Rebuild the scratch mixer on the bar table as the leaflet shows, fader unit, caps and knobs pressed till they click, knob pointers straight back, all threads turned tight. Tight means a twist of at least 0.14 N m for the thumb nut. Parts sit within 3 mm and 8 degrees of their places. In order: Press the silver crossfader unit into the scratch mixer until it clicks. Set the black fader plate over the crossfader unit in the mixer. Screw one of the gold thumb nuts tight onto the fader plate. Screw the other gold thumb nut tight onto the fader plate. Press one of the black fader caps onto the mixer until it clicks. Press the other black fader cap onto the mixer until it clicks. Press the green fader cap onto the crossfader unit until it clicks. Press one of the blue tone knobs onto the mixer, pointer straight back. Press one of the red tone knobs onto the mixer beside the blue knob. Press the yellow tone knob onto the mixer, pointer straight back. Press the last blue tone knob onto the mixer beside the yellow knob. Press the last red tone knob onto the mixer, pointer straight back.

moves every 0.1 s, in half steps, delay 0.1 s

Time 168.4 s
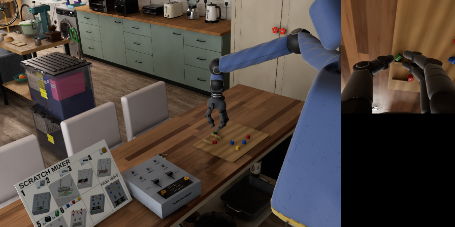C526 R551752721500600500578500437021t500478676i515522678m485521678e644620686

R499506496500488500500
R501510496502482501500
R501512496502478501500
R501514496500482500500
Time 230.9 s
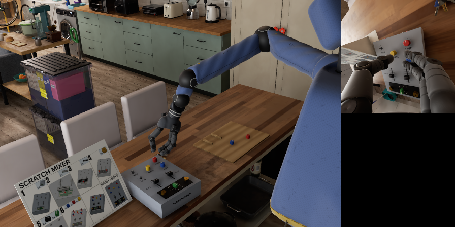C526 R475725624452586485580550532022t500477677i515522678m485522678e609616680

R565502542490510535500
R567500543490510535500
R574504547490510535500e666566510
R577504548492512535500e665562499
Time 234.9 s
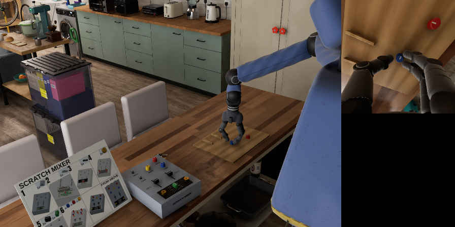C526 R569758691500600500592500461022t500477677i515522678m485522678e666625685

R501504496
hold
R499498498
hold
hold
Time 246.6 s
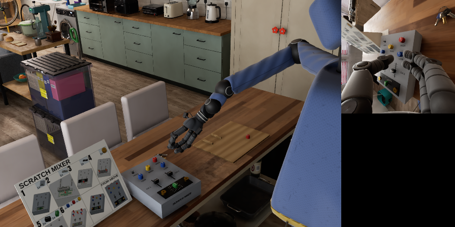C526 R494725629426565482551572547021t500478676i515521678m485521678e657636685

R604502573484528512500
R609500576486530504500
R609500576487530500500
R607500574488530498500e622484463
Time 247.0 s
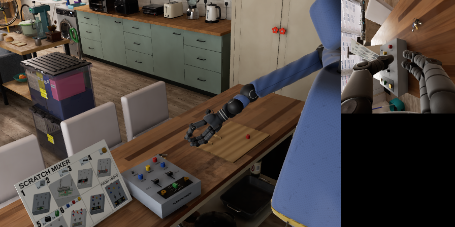C526 R517725646419558492555579528021t500478676i515521678m485521678e688638680

R607500576490532499500e614480459
R605498575490532497500
R605498575490530493500
R605496575486532483500
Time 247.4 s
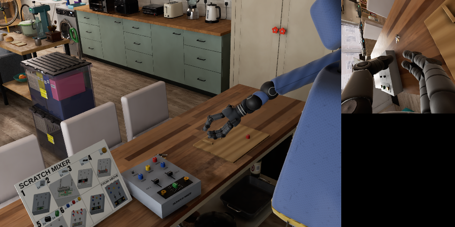C526 R537726661420559505560580510021t500478676i515521678m485521678e707635674

R603498574485532473500
R601504576484532462500
R600510578480534456500e506474500
R599522580478536456500m500501500e486476511
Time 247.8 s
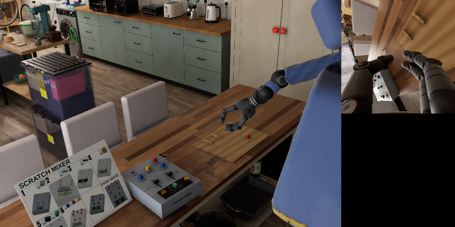C526 R561726679434574516572568486021t500478676i515521678m485521678e721630667

R600534578478534456500
R593546572478532456500
R581552564478530456500
R560554549478524456500
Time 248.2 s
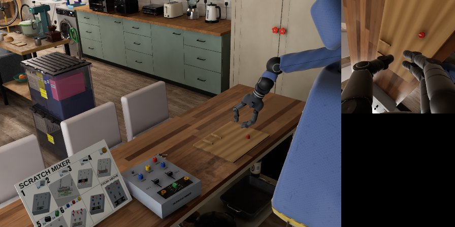C526 R586736698467593514582535454021t500477676i515521678m485522678e714627670

R536554534477516458500e390494553
R516548517482508463500e390492549
R503538505488504471500
R499528498495502482500
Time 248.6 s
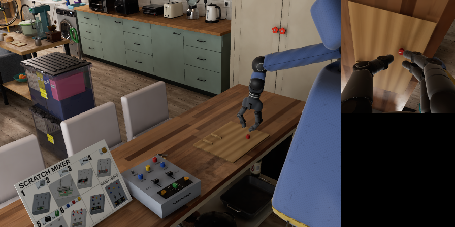C526 R594748705494600502582506443022t500477676i515521678m485522678e695626679

R499518496
hold
R499500496
hold
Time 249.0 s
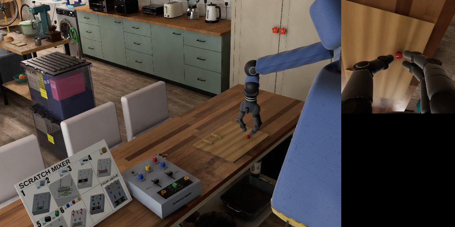C526 R595752705500600500582500442022t500477676i515521678m485522678e692627680

hold
hold
hold
R501494496
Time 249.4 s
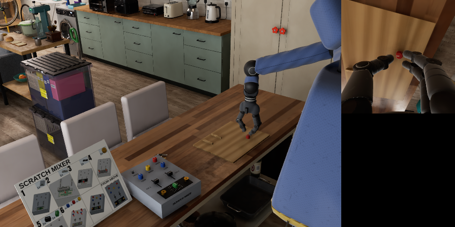C526 R594752705500600500582500442022t500477676i515521678m485522678e691627680

hold
R499496496498500499500
hold
R499496498
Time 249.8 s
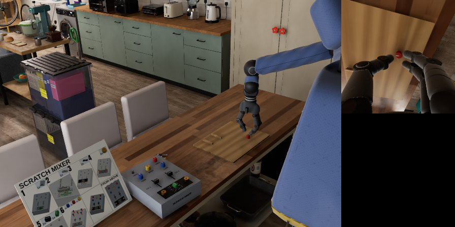C526 R594752705500600500582500442022t500477676i515521678m485522678e691627680

hold
R501498498502502501500
R499504498502504501500
R499510496500508500500
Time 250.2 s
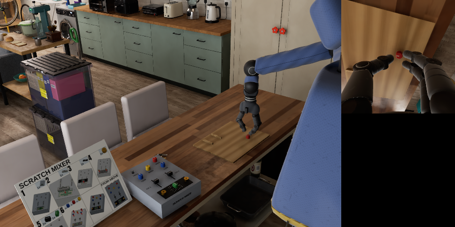C526 R594752705500600500581500441022t500477676i515521678m485522678e691627680

R499512496500512500500
R499512498500512500500
R501514498500508500500
R501514498
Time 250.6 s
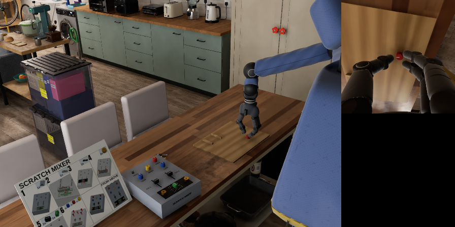C526 R594755705500600500576500435022t500477676i515521678m485522678e690628680

R501512498
R499510498
R499506496
hold
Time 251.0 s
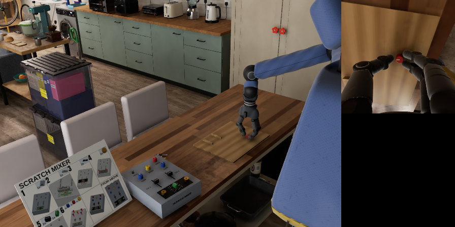C526 R594759705500600500576500435022t500477676i515521678m485522678e689630680

R501498498
hold
hold
Ri500499500m500498500
Rt500504501i500495500m500494500
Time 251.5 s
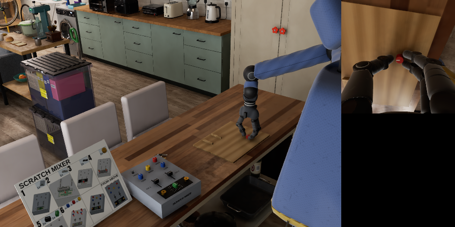C526 R594759705500600500576500435021t500477676i515521678m485522678e689630680

hold
Rt500505500i500495500m500494500
Rt500506500i500495500m500494500
Rt500501500i500495500m500499500
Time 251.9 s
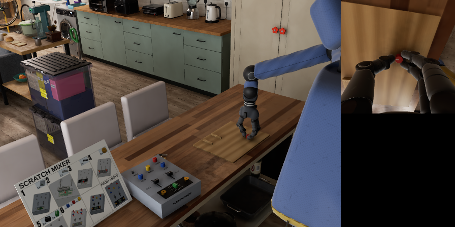C526 R594759705500600500576500435012t500482677i515516678m485516679e689630680

Rt500501499i500499499m500498499
Rt500506497i500496498m500495497
Rt500511496i500494498m500492497
Ri500494498
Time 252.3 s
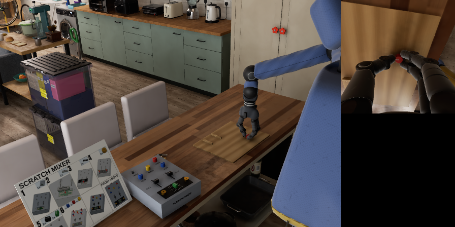C526 R594759705500600500576500435010t500482677i515515678m485515678e689630680

Rt500509497
hold
Rm500492497
hold
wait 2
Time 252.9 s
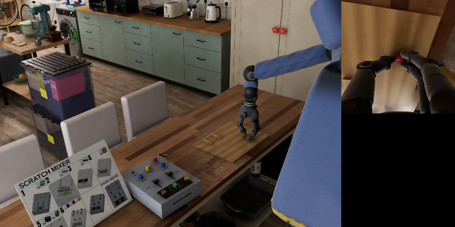C526 R594759705500600500576500435009t500484676i515515678m485515678e689630680

hold
R501496496
hold
R499482496
R499462496
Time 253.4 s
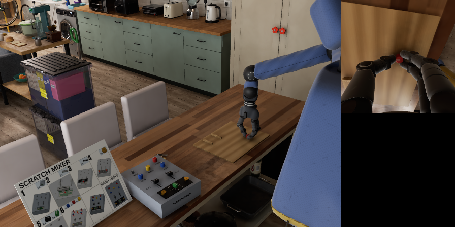C526 R594758705500600500576500435009t500484676i515515678m485515678e690630680

R501444496503502505500
R501432496507502511500e544480486
R500426492511500520500e570478475
R491422487516500532500
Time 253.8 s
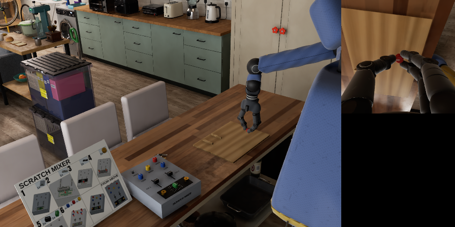C526 R593745705492600505575510435009t500484676i515515678m485515678e700625677

R476422476518500539500i500493497
R453426463517502542500t500510496i500492497m500491497
R428438449513502546500t500511495m500490496
R408452437509500547500
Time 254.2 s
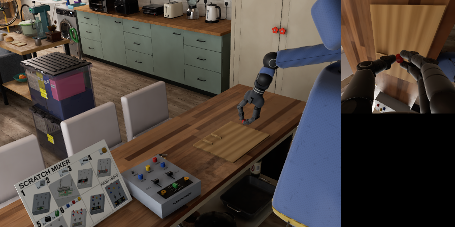C526 R583729698462591517567539437008t500484676i515514678m485515678e718625668

R397468432504500549500i500492497
R392486428501500552500t500510496
R392496428495498551500e502518501
R392498428491494550500e480518511
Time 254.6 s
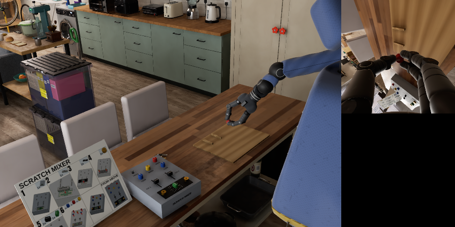C526 R559726683434573517549559436008t500484676i515514678m485515678e720629667

R390498429487494542500e458524523
R391500430483494528500e434530533
R388500429480492517500
R386498428478492510500
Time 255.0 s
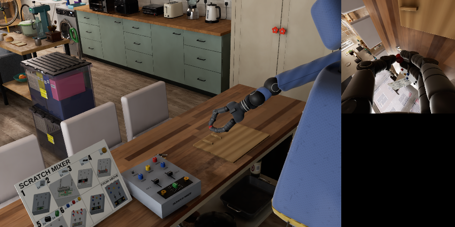C526 R535725668420559506539560431008t500484676i515514678m485515678e705634674

R386498428478492504500
R388498429479494502500e391516536
R388498429479494500500e384512532
R388496429482494499500e379512527
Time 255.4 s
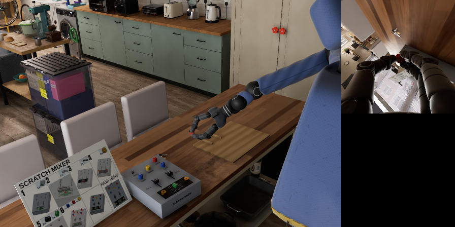C526 R510725653419558493542549423008t500484676i515514678m485515678e680638682

R391496430484494489500e377522520
R397494434486496477500e369528513
R404494438490498470500
R413494443495498467500
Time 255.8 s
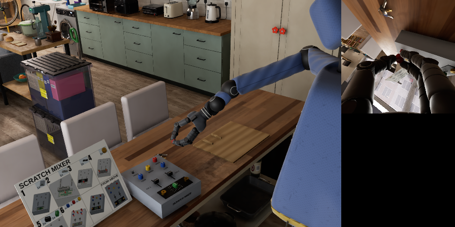C526 R490726640426565484549536420008t500484676i515514678m485515678e658642685

R418492446498498466500
R421492449500500466500
R423492450501502467500e338454475
R424494452503502468500e339446465
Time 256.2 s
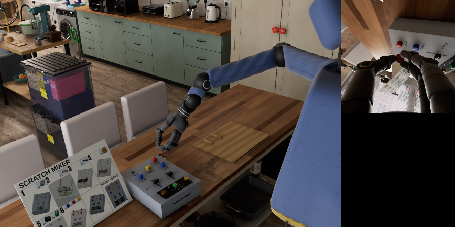C526 R473726629444581482556522420008t500484676i515514678m485515678e624636683

R426496453505500468500e339456452
R430500454505500468500e346462444
R432506455507502469500
R433510457509504469500i500491496
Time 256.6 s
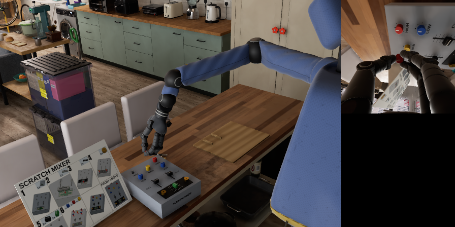C526 R457726619464592485560510420008t500484676i515514678m485515678e591626673

R441510461511502470500
R450516466512502472500
R455518468512502472500
R464522475512502472500e385480397
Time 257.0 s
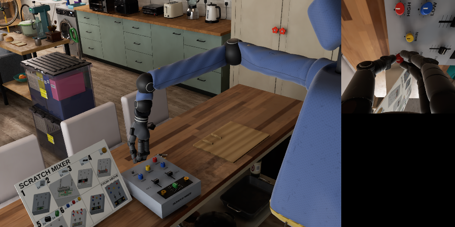C526 R445730612484598492560503420007t500484676i515514677m485515678e562620655

R472526481514500475500e394470393
R486522490511500483500e429476423
R495514494e464488458
R502506501t500509497i500493497
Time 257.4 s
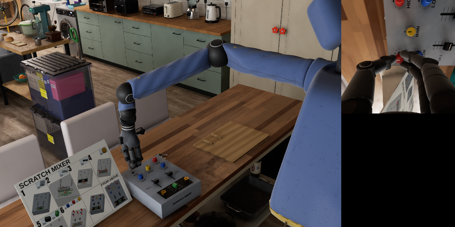C526 R441735609500600500559500420007t500484676i515514677m485515678e542615636

Rt500506498i500494498m500492497
hold
Ri500495498
Rt500507497
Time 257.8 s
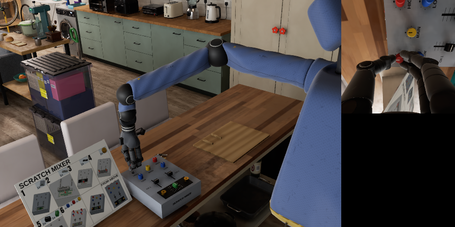C526 R441736609500600500560500420008t500483676i515514678m485515678e541614634

hold
R501498496501500498500
R501502496497496495500
R500504494498494493500
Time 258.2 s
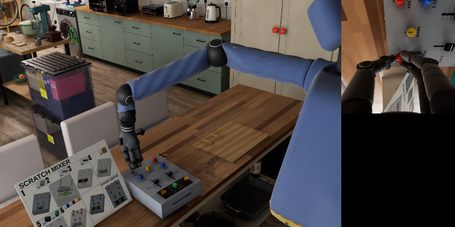C526 R441736609501600500560499420008t500483676i515514678m485515678e541614634

R500508494
R499508496
R501508498500500500500
R501506498
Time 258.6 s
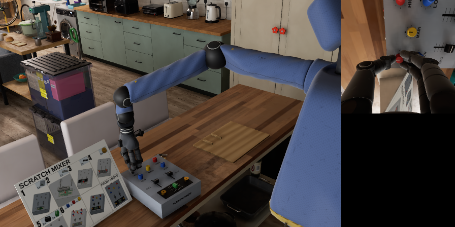C526 R441738609503600499562497421008t500483676i515514678m485515678e539615632

R501504498
R501504498
R501506496
R501504496
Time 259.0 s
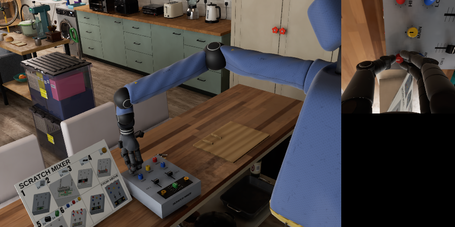C526 R441740609503600499562497421008t500484676i515514678m485515678e539616631

R501500498
R501498498
hold
hold
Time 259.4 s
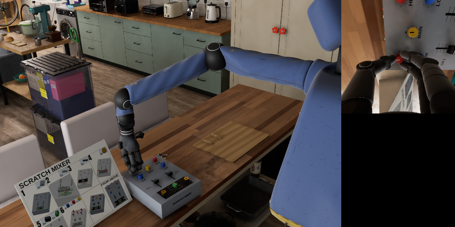C526 R441741609503600499562497421008t500484676i515514678m485515678e539617632

hold
hold
R501498498
hold
hold
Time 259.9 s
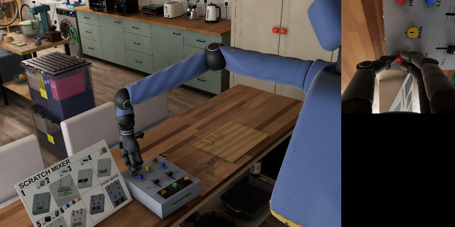C526 R441741609503600499562497421008t500484676i515514678m485515678e539617632

R501502498t500510496i500492497m500491497
R501506498t500518492i500486494m500485494
R501508498t500524488i500481491m500480491
R501510498t500526487i500480491m500478490
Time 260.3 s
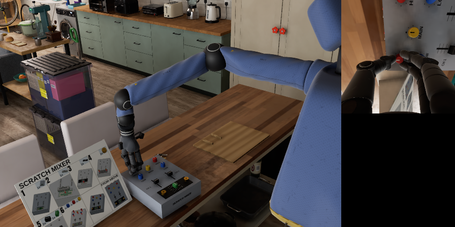C526 R441741609503600499562497421006t500485676i515513677m485514678e538618631

R501512496t500528485i500478490m500476489
R501514496t500530484i500476489m500474488
Ri500477489
hold
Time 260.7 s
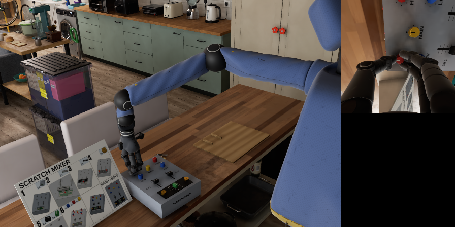C526 R441742609503600499561497421005t500486675i515512676m485514677e538618631

hold
R501508496t500515493i500488495m500486495
R501504496t500499500i500499500m500499500
R501502496t500499500i500501500m500501500
R501502496t500498500i500502500m500502500
R501500496t500497500i500503500m500503500
R503498497t500492500i500508500m500508500
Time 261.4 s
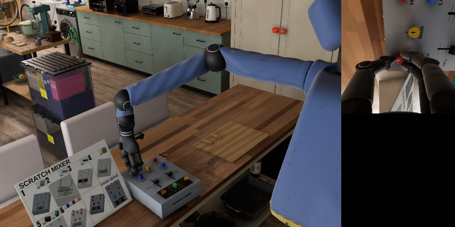C526 R441742609503600499561497421011t500483676i515515677m485517678e538618631

R503494497501500502500t500482501i500520501m500519500
R501486496502500507500t500473500i500529500m500529499
R501474496503500505500t500471500i500529500m500528500
R504464495t500481500i500519500m500518500
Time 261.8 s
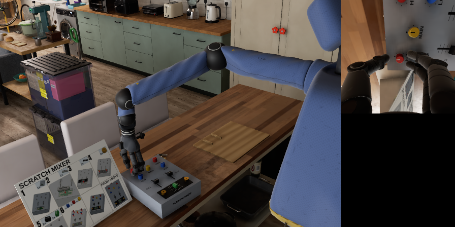C526 R441740609500600500562500421063t500457676i515542678m485543678e540616634

R507454490499500502500i500509500
R514450488498500506500t500498500
R530448482495500511500
R547444474490500518500e571472569
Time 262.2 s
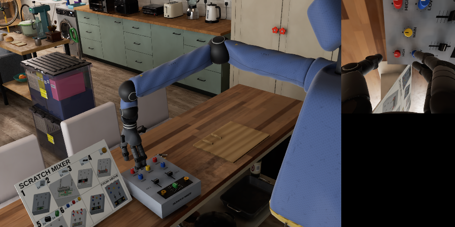C526 R443731607497600499561501421080t500448676i515550678m485551678e544612637

R563444464489500524500e593468582
R573448457486500527500e607488588
R577452450483498530500e623512593
R582458449482498532500e630526589
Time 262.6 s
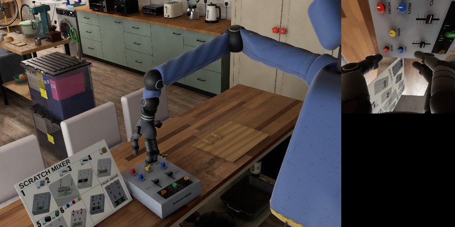C526 R459718598475596489561507421080t500448676i515550678m485551678e570606660

R584462448481498534500e634538582
R587466445481498536500e640550575
R591474441479500535500e643564566
R595484441478498537500e649586559
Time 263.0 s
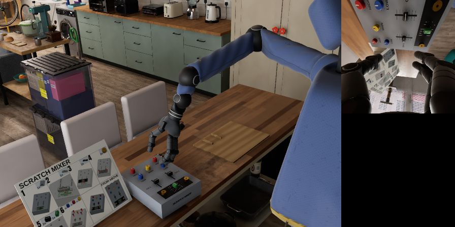C526 R475711589454586479559512420080t500448676i515551678m485551678e591611673

R595492441480498540500e656602551
R585496446480498538500e649604534
R574506453482498532500e632600519
R555502464486500525500e606582509
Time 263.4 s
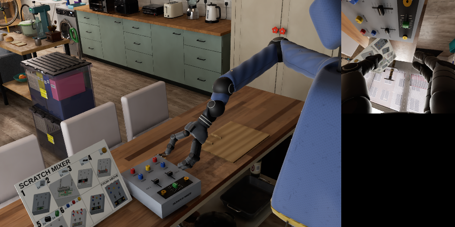C526 R494709577434568468555516418080t500448676i515551678m485551678e620629683

R537500474490500518500e580564503
R520502483495498511500
R509502492496498505500
hold
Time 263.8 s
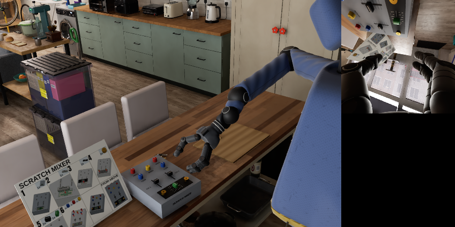C526 R501709573427558465554518417080t500448676i515551678m485551678e635641684

hold
hold
hold
R500498494
hold
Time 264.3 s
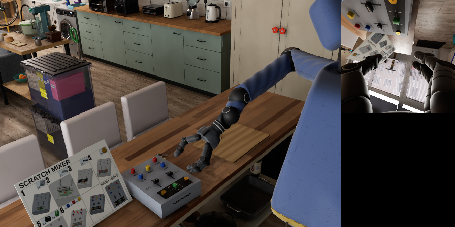C526 R502709573427558464554517417080t500448676i515551678m485551678e636642684

hold
hold
hold
hold
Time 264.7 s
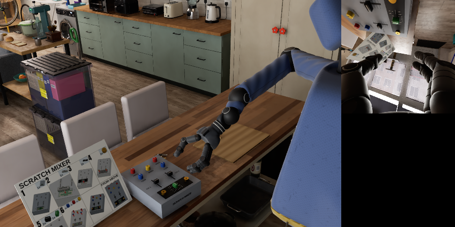C526 R501709572427558464554517417080t500448676i515551678m485551678e636642684

hold
hold
hold
hold
